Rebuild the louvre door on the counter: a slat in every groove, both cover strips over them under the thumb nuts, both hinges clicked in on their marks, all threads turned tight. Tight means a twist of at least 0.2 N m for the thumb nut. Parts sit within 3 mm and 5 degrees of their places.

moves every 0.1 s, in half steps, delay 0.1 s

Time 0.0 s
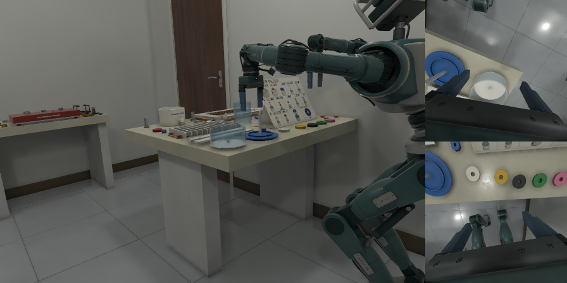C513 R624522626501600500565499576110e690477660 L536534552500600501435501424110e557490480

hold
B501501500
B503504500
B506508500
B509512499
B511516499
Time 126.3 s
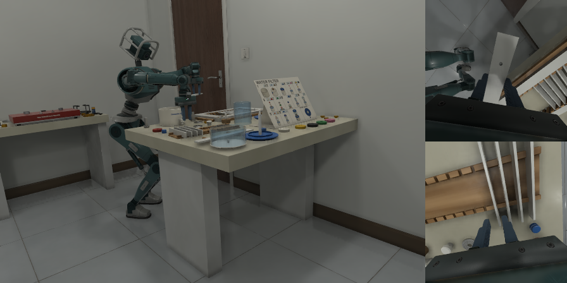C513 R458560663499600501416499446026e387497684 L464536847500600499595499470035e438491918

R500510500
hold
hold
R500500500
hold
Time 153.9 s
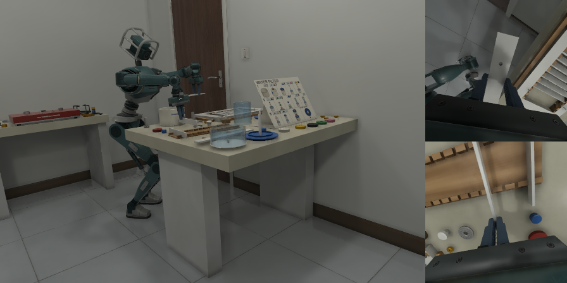C513 R451560675509599505417511445005e372498680 L464536847500600499583500444035e439492918

R534496609510498485500
R534496609512496483500
R534498609512496483500
R533498611510498485500
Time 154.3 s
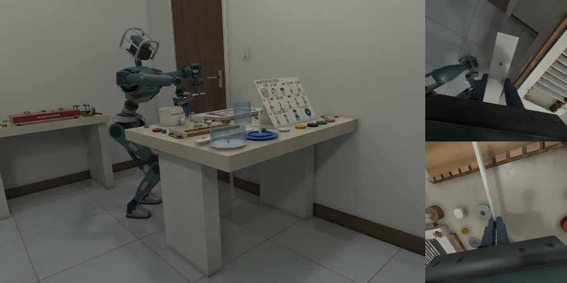C513 R458559698521597513420524445005e373498680 L464536847500600499583500444035e439492918

R533498611510498485500
R533496611510498485500
R533496608510496485500e538494510
R533496608510496485500e544490513
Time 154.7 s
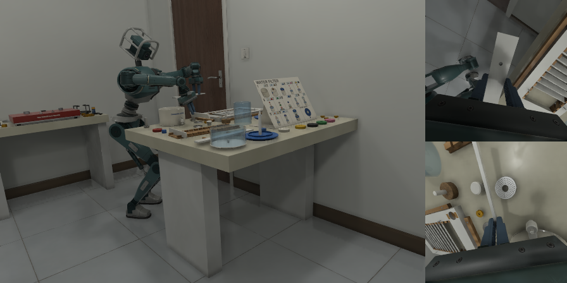C513 R465558721531593520424536446005e379498682 L464536847500600499583500444035e439492918

R534498609510498485500
R533498611510498485500
R533498611512498483500
R531496609512498483500
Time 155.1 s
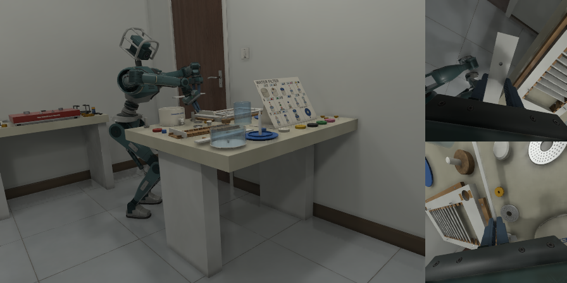C513 R472558744540588527430548447005e389497685 L464536847500600499583500444035e439492918

R531496609512498483500e560498533
R531496609510496485500e565502538 Le499498501
R533496608510496485500e566510545
R533496608510498485500
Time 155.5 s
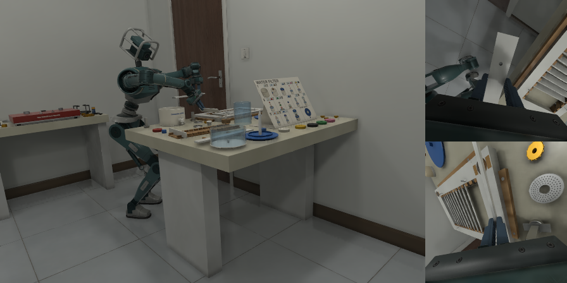C513 R479557767549580534437560450005e402497692 L464536847500600499583500444035e439492918

R530504605510498485500
R529510589510498487500
R526524567507500490500
R519530540503500494500
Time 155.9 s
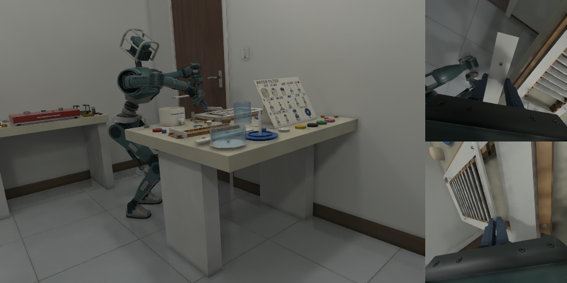C513 R485559787556573540444569453005e415502702 L464536847500600499583500444035e439492918

R510528518
R504518504
R503508500
hold
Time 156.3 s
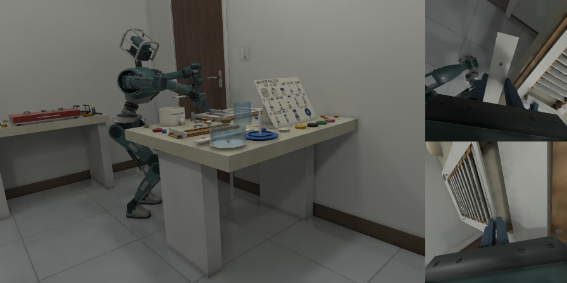C513 R487564791557571540445570454005e418507706 L464536847500600499583500444035e439492918

R500500500
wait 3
R500502500
R501504501
R504508504
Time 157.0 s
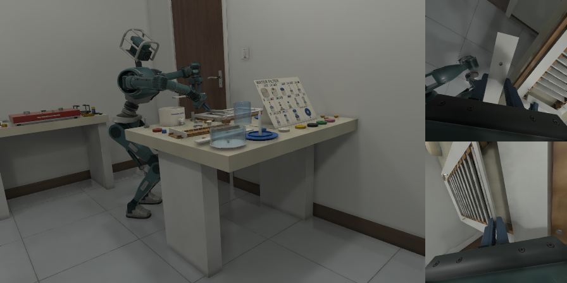C513 R487564791557571540445570454005e419507706 L464536847500600499583500444035e439492918

R506508506
R506506503
R506506503
R504506504
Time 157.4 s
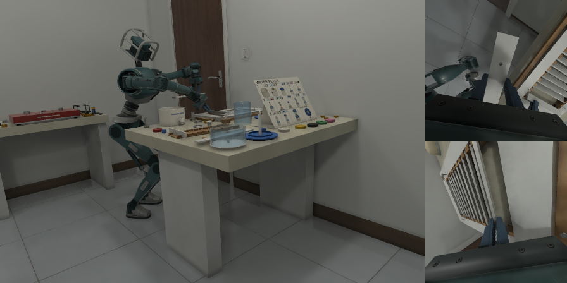C513 R489566792557571540445570454005e419508708 L464536847500600499583500444035e439492918

R501508507
R501506507501500501500
R503506506501498501500
R504504501501496501500
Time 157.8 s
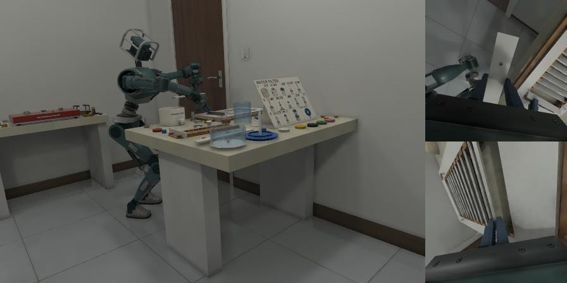C513 R489567793557571541445570454005e420509709 L464536847500600499583500444035e439492918

R504504501503496503500
R504504501503496503500
R504504501503496503500
hold
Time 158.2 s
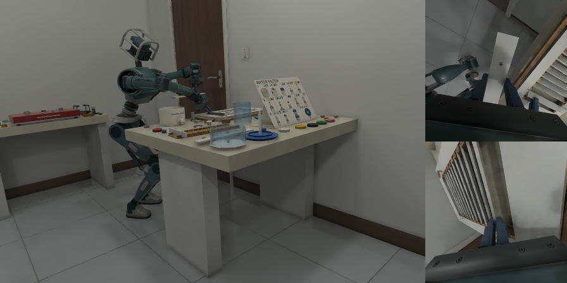C513 R490568794554571544445570454005e421509709 L464536847500600499583500444035e439492918

hold
hold
R507508504
R514516511
R517520514501500499500
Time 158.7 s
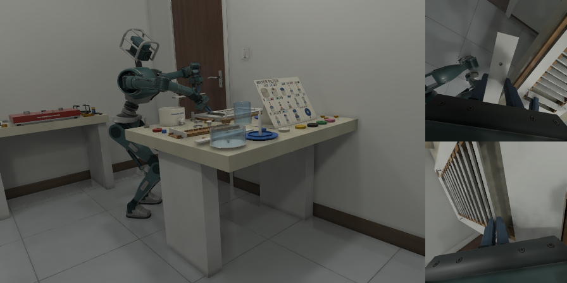C513 R491569794554572545445570454005e421509710 L464536847500600499583500444035e439492918

R515518513501500499510
R508512506500502500508
hold
R500500500500500500500
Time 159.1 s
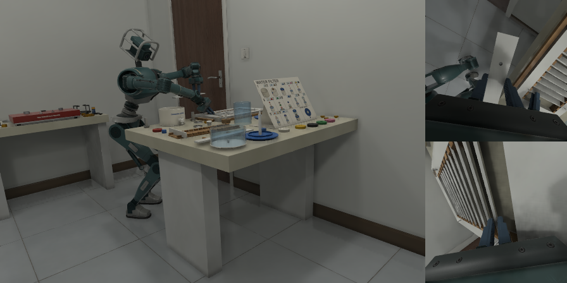C513 R494572797554571545445570454014e423511713 L464536847500600499583500444035e439492918

hold
hold
hold
R492488494
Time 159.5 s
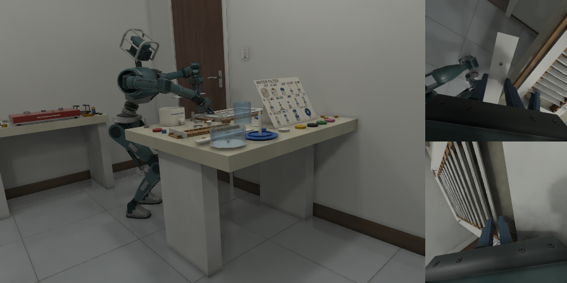C513 R494572797554571545445570454013e423512713 L464536847500600499583500444035e439492918

R483474486
R475450477
R471434467499500501500
R468432444496500504500e461444454 Le500500500
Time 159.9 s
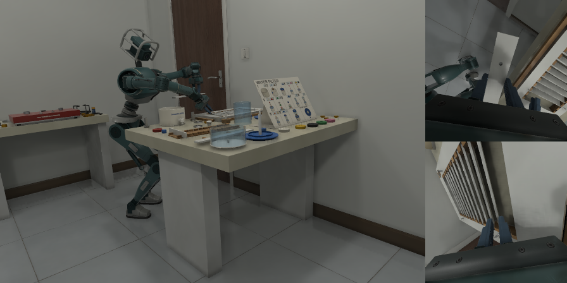C513 R490565793554571545445570454013e421509709 L464536847500600499583500444035e439492918

R467444420493502510513
R464456403490502513500
R464464398490502513500
R464472395489502514500
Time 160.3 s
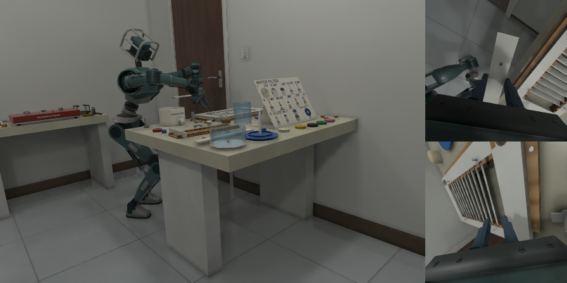C513 R483554776550577540440564451026e411498698 L464536847500600499583500444035e439492918

R463478393490502515500
R463484391490502515500e430484460
R463490391489502514500
R463494391489502514500
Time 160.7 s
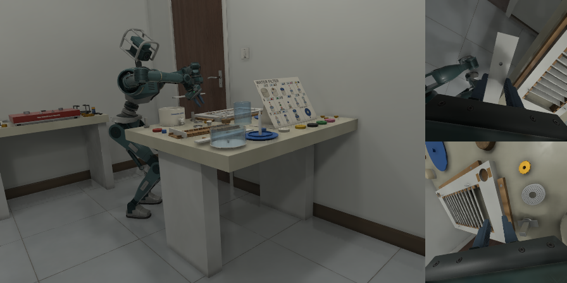C513 R475549754542584533434554448026e396495689 L464536847500600499583500444035e439492918

R462500389489504514500
R463502388489504514500
R463502391490502515500
R463502391490502515500
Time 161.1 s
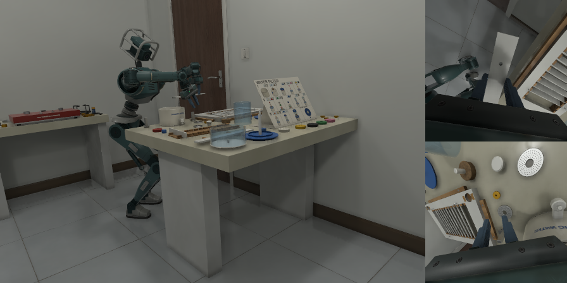C513 R467549731534590526428543446026e383496683 L464536847500600499583500444035e439492918

R460502391489504514500e456502490
R460502391489504514500e462498492
R462502392490504515500
R463504391490502515500
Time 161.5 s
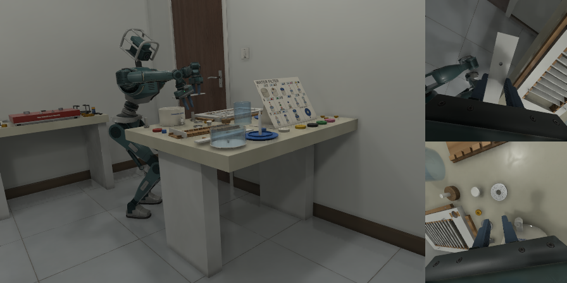C513 R458549705524595518422530445026e371497680 L464536847500600499583500444035e439492918

R463504391489502514500
R462506389489504514500
R460508391490504515500
R462512392490502515500
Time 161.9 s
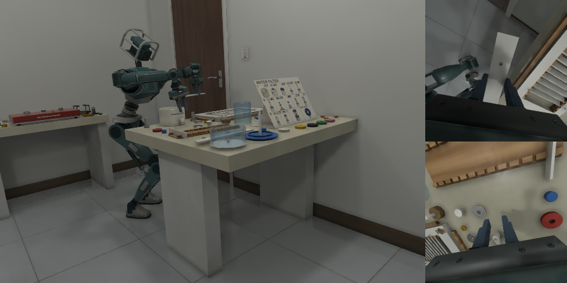C513 R451550685515598511419519445026e368498680 L464536847500600499583500444035e439492918

R462516392489502514500
R463520393489504514500
R463524396490504515500
R470530412491502514500e517498503
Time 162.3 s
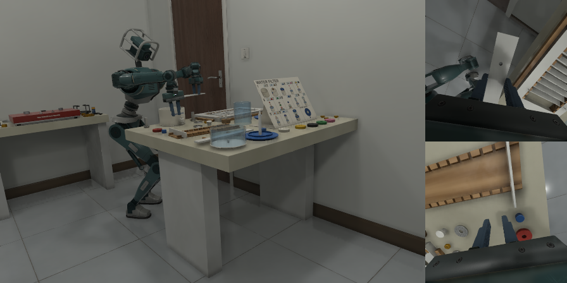C513 R443553663505600504416506446026e367499680 L464536847500600499583500444035e439492918

R477538433493502510500e516500502
R488536462e507502501
R493532482e503504500
R499520496
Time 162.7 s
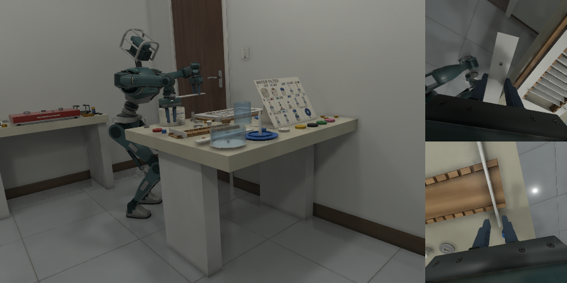C513 R438561651499600501416499446026e370499680 L464536847500600499583500444035e439492918

R500510500
R501504501499500501500
hold
R500500500
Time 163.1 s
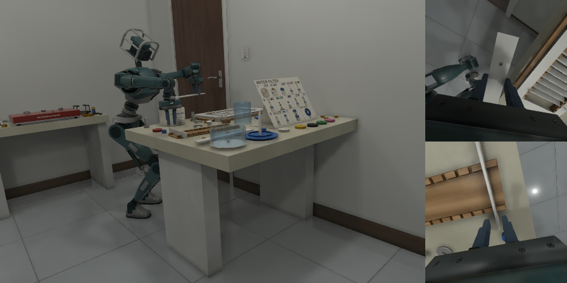C513 R438563650499600500416499446026e370500680 L464536847500600499583500444035e439492918

hold
hold
hold
R500508500500500500495e500494500
R500518500e503496500
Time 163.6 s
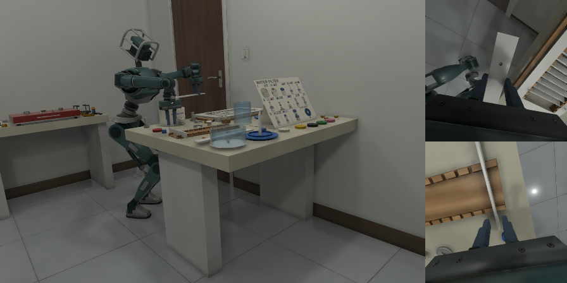C513 R438563650498600500416499446026e370500680 L464536847500600499583500444035e439492918

R500530500e501500501
R499536499
R501528499
R501518499
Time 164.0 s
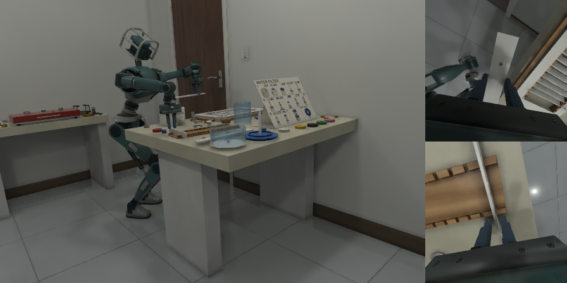C513 R438569650498600500416498446021e371500680 L464536847500600499583500444035e439491918

R500508500
hold
R500502500
hold
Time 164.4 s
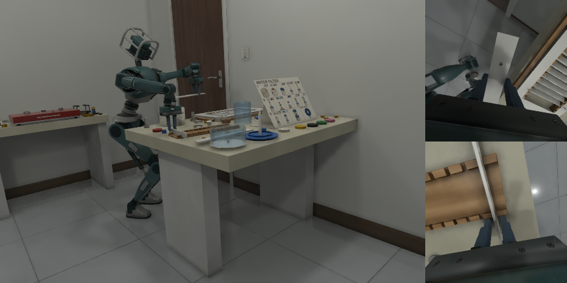C513 R438571650498600500416499446021e372500680 L464536847500600499583500444035e439491918

R500500500499498499479
hold
R500498500500500500500
hold
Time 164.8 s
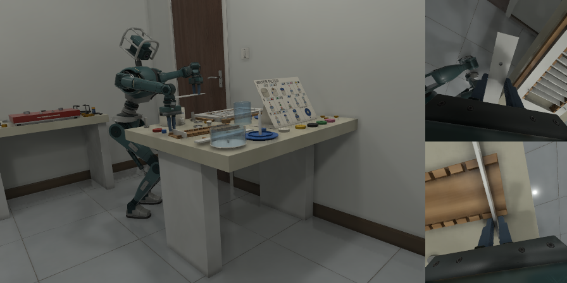C513 R438571650499600499416499446008e371500680 L464536847500600499583500444035e439491918

R500500500
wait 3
R500486500
R501468501
R504446513501500499500
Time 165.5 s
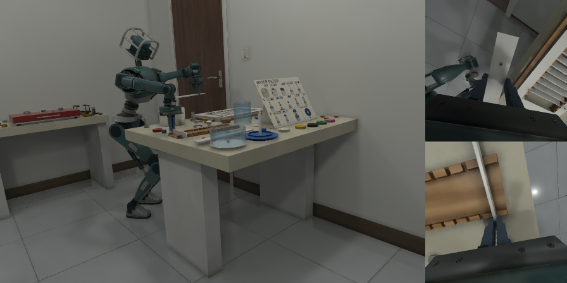C513 R438570650499600500416499446005e371500680 L464536847500600499583500444035e439491918

R510436530503500494500
R519444562504498490500
R527460591507498487500
R534472606510498487500
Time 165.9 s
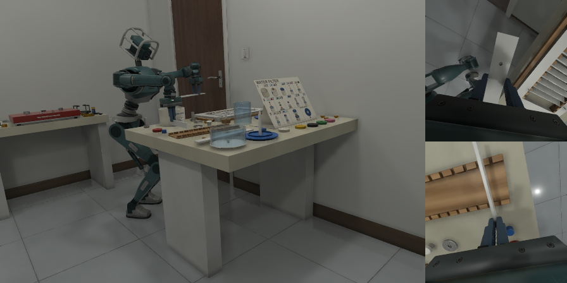C513 R440558657503600501416503446005e368498680 L464536847500600499583500444035e439491918

R536476608510498487500
R534482609509496486500
R535486611509496486500e501492501
R535490611510498485500e510490502
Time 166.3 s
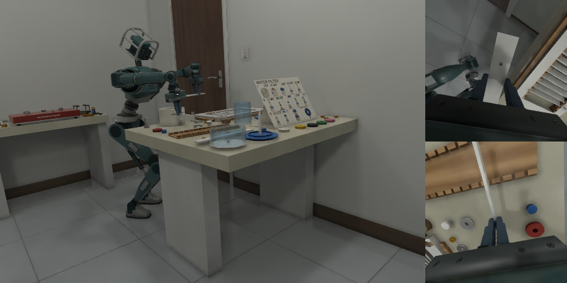C513 R447553679512599507418514445005e366498679 L464536847500600499583500444035e439491918

R537492612510498485500
R533498611510498485500
R535498611509498486500
R534498609509498486500
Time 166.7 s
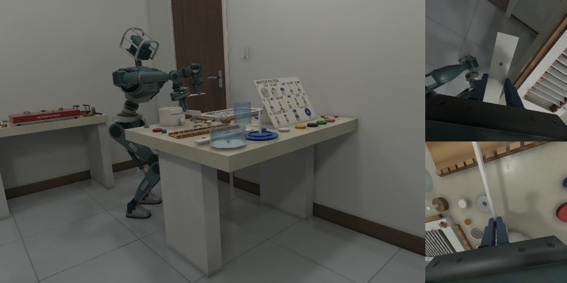C513 R456552705524596514421528445005e371497680 L464536847500600499583500444035e439491918

R535498611510496485500
R534500609510496485500e544490510
R535498611510498485500e549484513
R534498612509498486500
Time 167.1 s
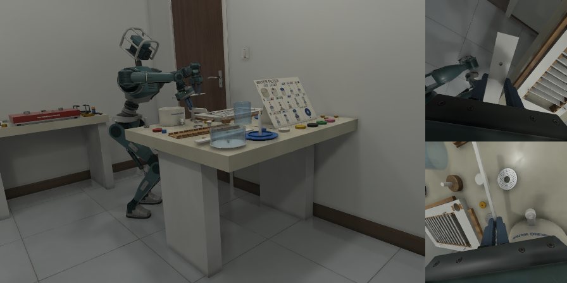C513 R462552725532593520425538445005e377496681 L464536847500600499583500444035e439491918

R533500611510496487500
R534502609511496486500
R534504609510498485500
R533508611510498485500
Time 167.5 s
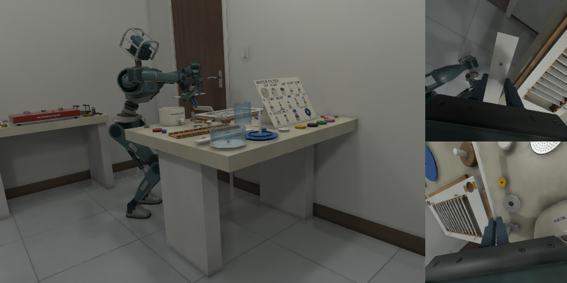C513 R469552749540587527431549447005e390494686 L464536847500600499583500444035e439491918

R533512611509498486500
R533516608509498486500e572510545
R534520604509498486500e572512553
R529530587509498489500
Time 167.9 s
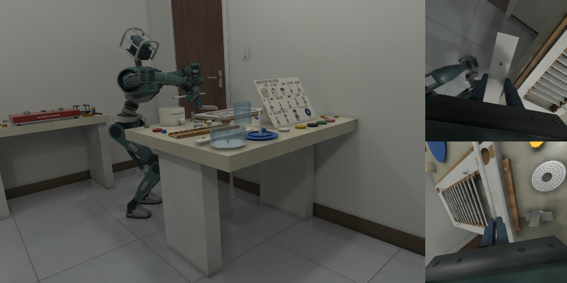C513 R476554772549581533437559449005e405496694 L464536847500600499583500444035e439491918

R525540565506498492500
R518536538
R511530517
R506520503501500499500
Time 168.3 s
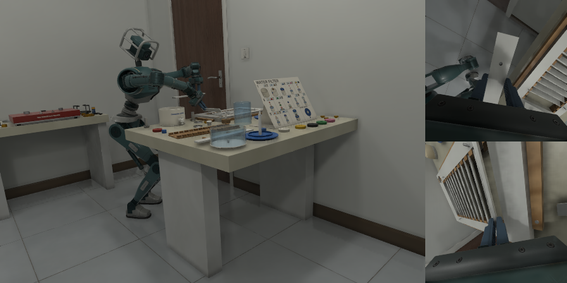C513 R481561786553576537442565451005e416501703 L464536847500600499583500444035e439492918

R503510500
R501502499
hold
hold
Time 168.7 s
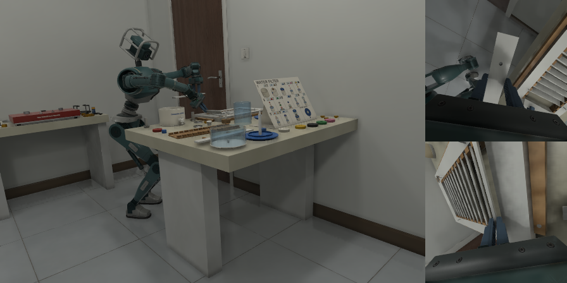C513 R482564787553576538442565451005e416503704 L464536847500600499583500444035e439492918

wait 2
R500502500
R501504501497500500500
R503506503
R504506504
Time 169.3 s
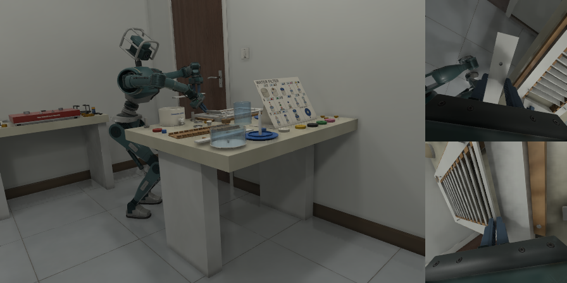C513 R482564787553576537442565451005e416503704 L464536847500600499583500444035e439492918

R504508504
R506508506
R504506507
R503508509
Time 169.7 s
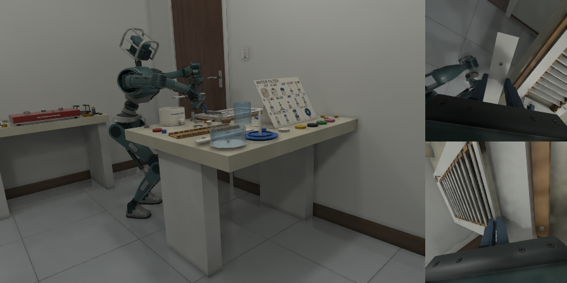C513 R483566788553576537442565451005e417504705 L464536847500600499583500444035e439492918

R503506506500500500500
R503506503501500501500
R504506501503498503500
R504504501503496503500
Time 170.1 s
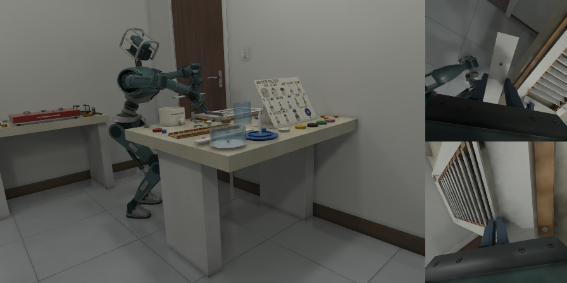C513 R484567789553576538441565451005e418505706 L464536847500600499583500444035e439492918

R503504503503496503500
R503504503
R503502500501498501500
hold
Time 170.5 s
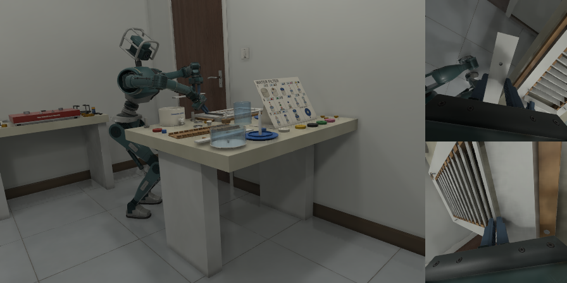C513 R485568790551576540442565451005e419505706 L464536847500600499583500444035e439492918

hold
hold
R504506504
R507510507501498501500
R510514510
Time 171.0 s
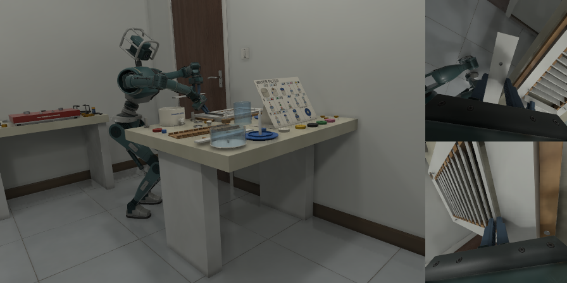C513 R485568790550576541442565451005e419505707 L464536847500600499583500444035e439492918

R510512507500500500510
R507506504500500500508
R506502503
hold
